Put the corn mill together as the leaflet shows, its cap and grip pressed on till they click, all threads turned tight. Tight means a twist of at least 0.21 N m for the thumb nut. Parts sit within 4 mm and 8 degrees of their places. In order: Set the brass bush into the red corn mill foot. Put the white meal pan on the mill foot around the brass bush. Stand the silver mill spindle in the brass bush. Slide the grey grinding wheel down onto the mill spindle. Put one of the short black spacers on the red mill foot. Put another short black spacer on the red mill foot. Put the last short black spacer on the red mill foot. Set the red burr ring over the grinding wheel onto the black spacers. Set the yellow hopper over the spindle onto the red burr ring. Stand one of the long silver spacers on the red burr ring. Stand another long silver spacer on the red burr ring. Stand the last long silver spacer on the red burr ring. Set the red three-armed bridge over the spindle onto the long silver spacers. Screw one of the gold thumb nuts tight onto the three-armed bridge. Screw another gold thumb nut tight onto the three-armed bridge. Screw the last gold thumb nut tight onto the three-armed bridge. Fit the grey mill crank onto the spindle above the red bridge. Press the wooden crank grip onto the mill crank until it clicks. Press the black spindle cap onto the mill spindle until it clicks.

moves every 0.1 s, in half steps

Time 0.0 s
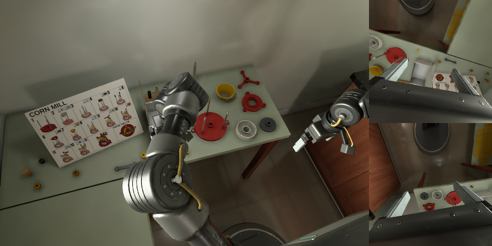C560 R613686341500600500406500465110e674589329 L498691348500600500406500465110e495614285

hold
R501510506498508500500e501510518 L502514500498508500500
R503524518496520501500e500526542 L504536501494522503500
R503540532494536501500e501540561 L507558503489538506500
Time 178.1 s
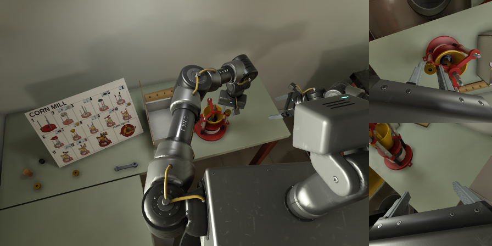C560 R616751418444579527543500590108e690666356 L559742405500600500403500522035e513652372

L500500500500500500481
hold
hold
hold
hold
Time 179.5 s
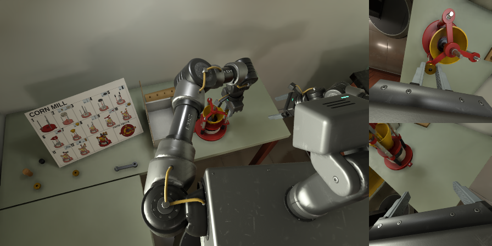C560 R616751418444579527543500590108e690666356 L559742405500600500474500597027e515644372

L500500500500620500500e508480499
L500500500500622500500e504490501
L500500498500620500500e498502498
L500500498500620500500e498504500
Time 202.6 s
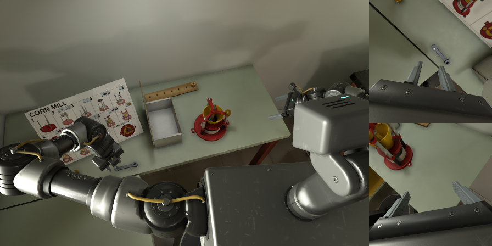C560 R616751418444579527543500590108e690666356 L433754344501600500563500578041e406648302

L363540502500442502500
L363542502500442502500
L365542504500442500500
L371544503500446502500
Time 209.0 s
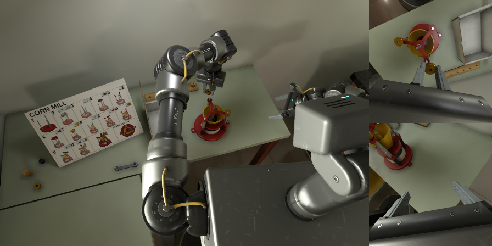C560 R617751418444579527543500590108e690666356 L536724419500600499404500529025e500634373

L523562533
L509570517502496502500
L499552506
hold
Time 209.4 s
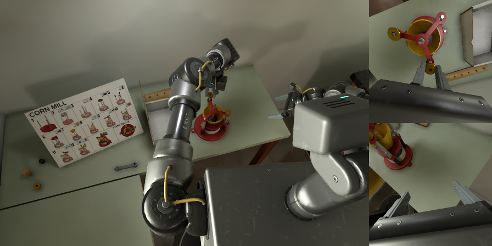C560 R616751418444579527543500590108e690666356 L539736424500600500403499525025e511645373

L496502501500500500500
hold
hold
hold
hold
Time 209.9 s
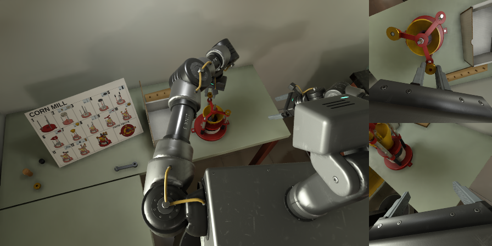C560 R616751418444579527543500590108e690666356 L539736424500600500403500525025e511645373

L500510498
L502516498
L502518498
L502510500
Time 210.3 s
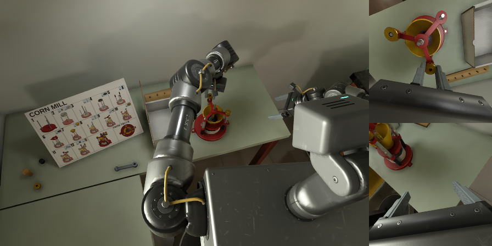C560 R616751418444579527543500590108e690666356 L539738424500600500403500525025e512647373

L502506500
L500506500
L500512500
L500516500
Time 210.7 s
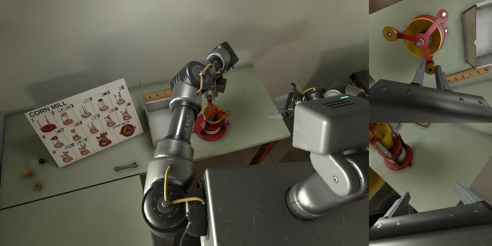C560 R616751418444579527543500590108e690666356 L539740424500600500403500525025e513648372

L500514498
hold
L500502498
hold
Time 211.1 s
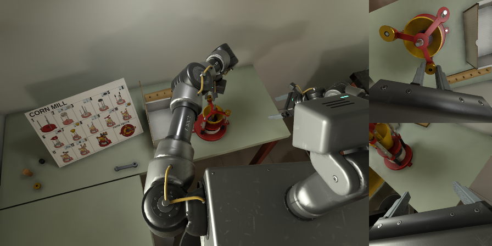C560 R616751418444579527543500590108e690666356 L539742424499600500403499525025e513650372

hold
hold
L500502498500542500500
L500502498500584500500
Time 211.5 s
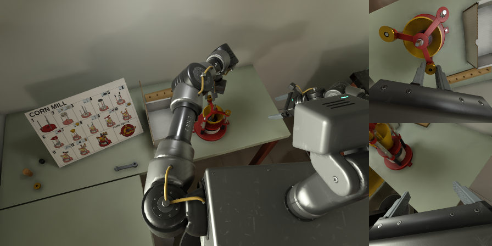C560 R616751418444579527543500590108e690666356 L539742424499600500405499532025e513649372

L500502498500612500500e494488503
L500502498500614500500
L500502498500614500500e496498503
L500502498500614500500e498502502
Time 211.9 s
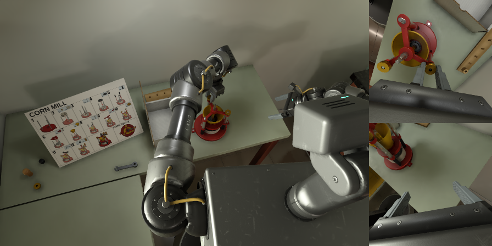C560 R616751418444579527543500590108e690666356 L539742424500600501451499587025e512647372

L500502498498616500500e502506498
L500502498498616500500e502502498
L499502496500616500500e498502502
L499502496500616500500e498502502
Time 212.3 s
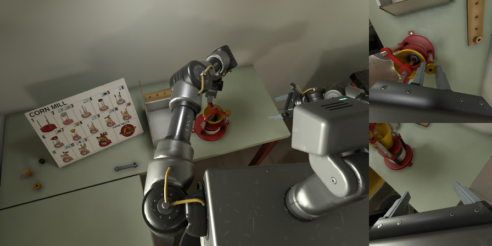C560 R617751418444579527543500590108e690666356 L539742424500600501525499597025e512647373

L499502496500614500500
L499502496500614500500e500502502
L499502496500614500500e500504502
L499502496500616500500e500506502
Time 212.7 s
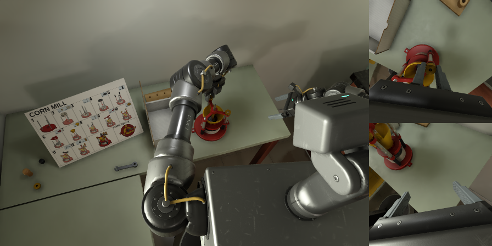C560 R617751418444579527543500590108e690666356 L539742424501600500584499554025e512647372

L499502496500616500500e500500502
L499502496500618500500e500500500
L499502496500616500500e500502500
L499502496500616500500e500502498
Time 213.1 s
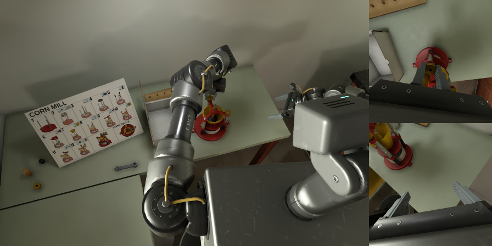C560 R617751418444579527543500590108e690666356 L540742424501600500598499481025e513647372

L499502496500616500500e502504500
L499502496500616500500e502500500
L497502496500616500500e500504500
L497502496500614500500
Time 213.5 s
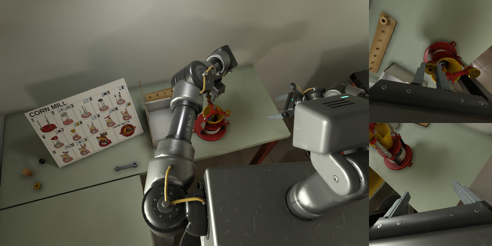C560 R617751418444579527543500590108e690666356 L540742424500600499558499419025e513648372

L497502496500616500500e498500498
L497502496500616500500e500502502
L497502496500614500500e498502498
L497502496500608500500
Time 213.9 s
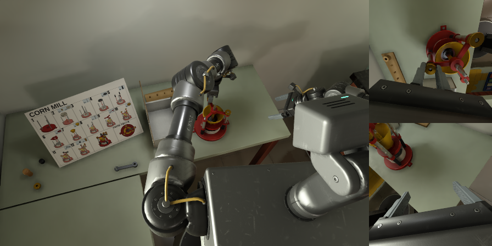C560 R617751418444579527543500590108e690666356 L540742424500600499486499401025e513647372

L497502496500574500500
hold
hold
hold
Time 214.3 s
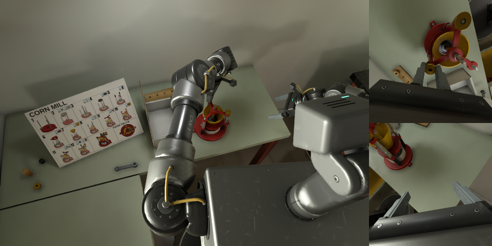C560 R617751418444579527543500590108e690666356 L540742424500600499456499410025e513646372

L498500500
hold
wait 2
L500500500
hold
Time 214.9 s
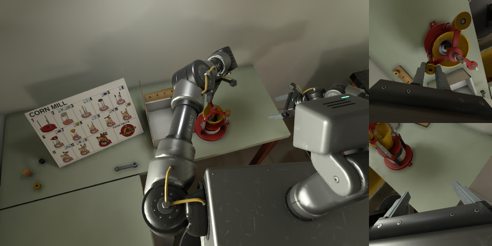C560 R616751418444579527543500590108e690666356 L540742424500600499456499410025e514646372

hold
hold
L500500500500500500510
hold
hold
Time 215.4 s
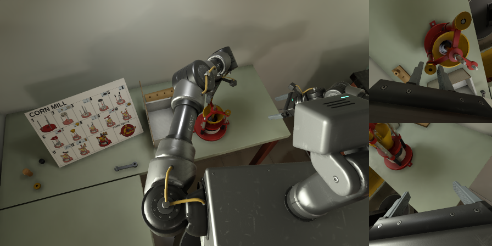C560 R616751418444579527543500590108e690666356 L540742424500600499456499410035e514646372

hold
L500500500500490500500
L498500498500452500500
L497500496502410500500
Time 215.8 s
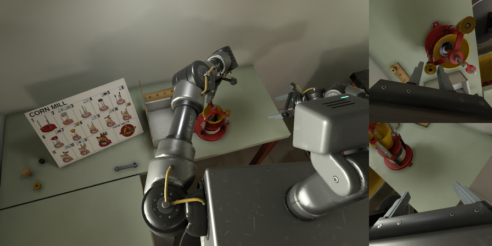C560 R617751418444579527543500590108e690666356 L540742424500600499473499404035e514647372

L498500498502384500500
L498500498500378500500
L500500500500378500500
L500500498500376500500
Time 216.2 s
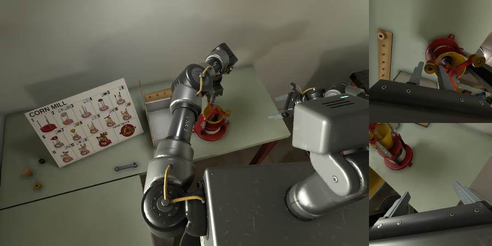C560 R616751418444579527543500590108e690666356 L539742424500600500550500414035e513651372

L500500500500378500500
L498500500500380500500e504510497
L500500500500378500500e504502499
L500500498500378500500
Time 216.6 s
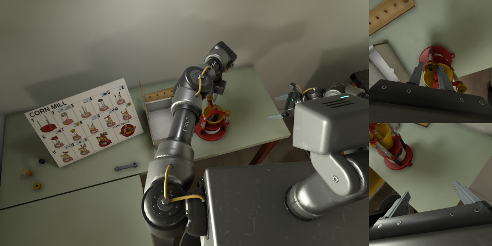C560 R616751418444579527543500590108e690666356 L539742424500600500597500476035e514653372

L500500498500376500500e500502502
L500500498500376500500e498498502
L498498500500378500500e498494502
L500500500500378500500e502498500
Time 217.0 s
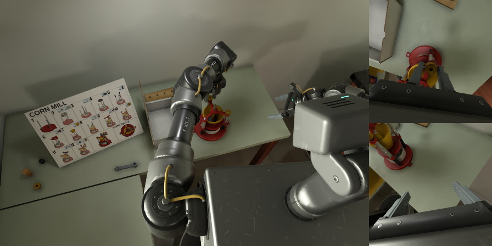C560 R617751418444579527543500590108e690666356 L539742424500600500584500555035e514653372

L500500500500378500500
L500500500500380500500e502500500
L500500498500378500500e498498500
L498500500500378500500e498496500
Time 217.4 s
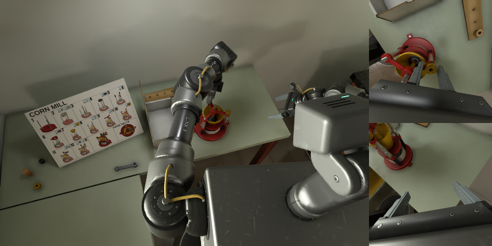C560 R617751418444579527543500590108e690666356 L539742424500600500529500596035e514653372

L500500498500378500500e500500500
L500500500500378500500e502498500
L500498500500380500500
L500500500500378500500e502502498
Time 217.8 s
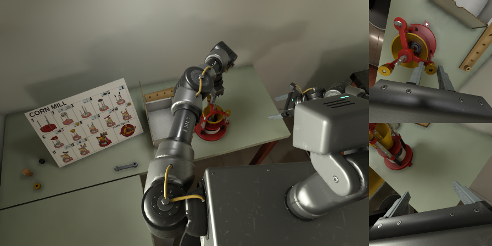C560 R616751418444579527543500590108e690666356 L539742424500600500442500582035e514654372

L500500498500378500500e500500500
L500500498500376500500e496496499
L498500498500378500500e498500498
L498500500500388500500e500500498
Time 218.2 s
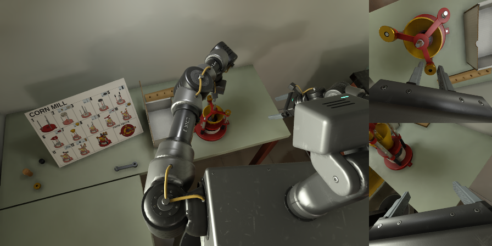C560 R616751418444579527543500590108e690666356 L539742424500600500403500524035e514654372

L500500500500428500500
L500498500500470500500
hold
hold
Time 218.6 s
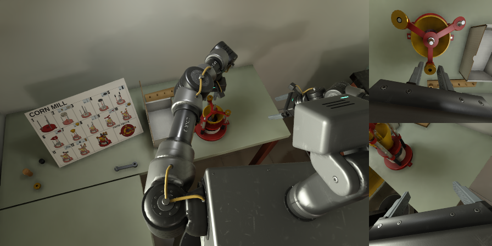C560 R616751418444579527543500590108e690666356 L539742424500600500400500492035e514654372

L500500500500500498481
hold
L500500500500500500500
hold
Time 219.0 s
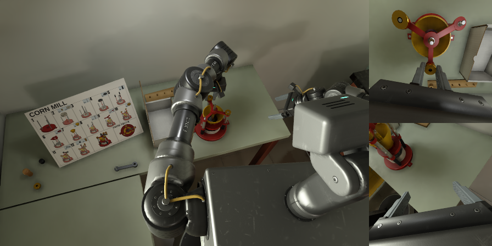C560 R617751418444579527543500590108e690666356 L540742424500600500400500492027e514654372

hold
L498500500500528500500
L500500500500570500500
L500500500502604500500
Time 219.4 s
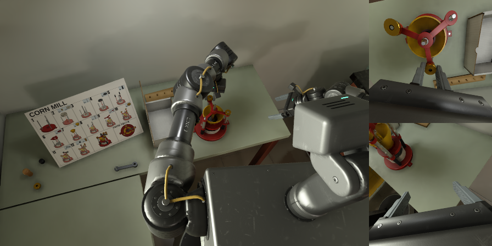C560 R617751418444579527543500590108e690666356 L539742424500600500402500520026e514653372

L500500500502616500500
L500500500500618500500e496470503
L500500500500618502500e502478500
L500500500500618502500
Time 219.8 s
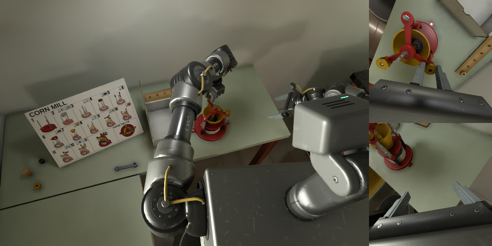C560 R616751418444579527543500590108e690666356 L539742424500600500444500583026e513648372

L502500498500618500500e498496498
L502500498500618500500e500500500
L502500498500618500500e502504502
L502500498500620500500e502502498
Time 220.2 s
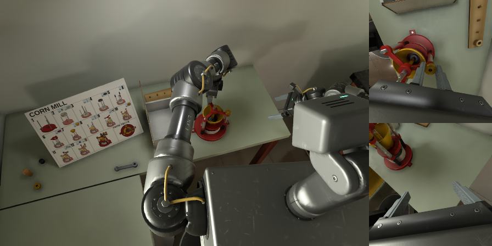C560 R616751418444579527543500590108e690666356 L539742424500600500520500598026e513648372

L502500498500618500500
L501500496500618500500e498498500
L501500496500620500500e498502500
L501500496500618500500e498508500
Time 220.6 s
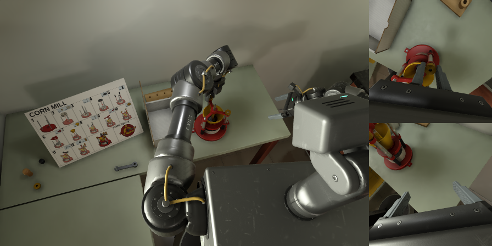C560 R616751418444579527543500590108e690666356 L539742424500600500583500555026e513647372

L501500496500618500500
L501500494500618500500e496502501
L499500494500620500500
L499500494498618500500e500504500
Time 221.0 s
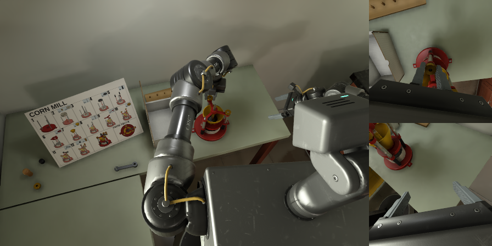C560 R617751418444579527543500590108e690666356 L540742424500600501598500480026e512647372

L499500494498618500500e502502500
L499500494498618500500e504508499
L499500494500618500500e498502502
L497500494500618500500e498502502
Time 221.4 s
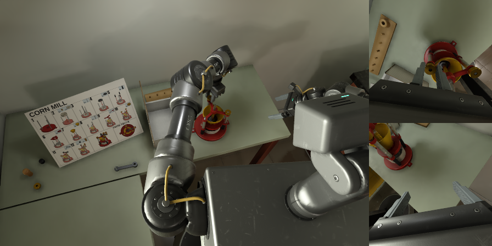C560 R617751418444579527543500590108e690666356 L540742424501600500555500416026e513648372

L497500496500618502500e500502500
L497500496500618502500e500502500
L497500496500618502500
L497500496500592500500
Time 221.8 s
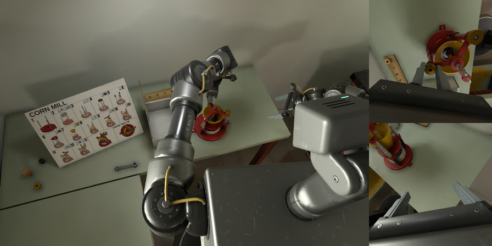C560 R617751418444579527543500590108e690666356 L540742424500600500480500402026e513647372

L497500496500548500500
hold
hold
L500498498500500500500
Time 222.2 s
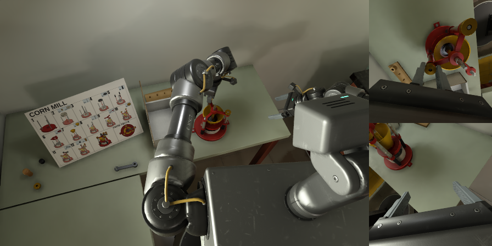C560 R617751418444579527543500590108e690666356 L540742424501600500468500405026e512646373

hold
hold
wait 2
L500498498500500500500
hold
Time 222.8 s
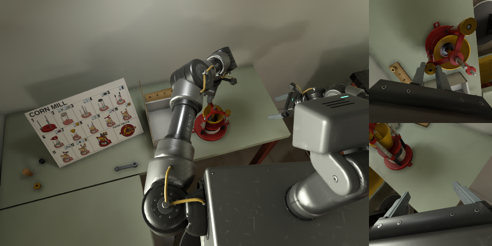C560 R616751418444579527543500590108e690666356 L540742424500600500467500406026e513646372

hold
hold
L500498498500498500510
L500498498500498500508
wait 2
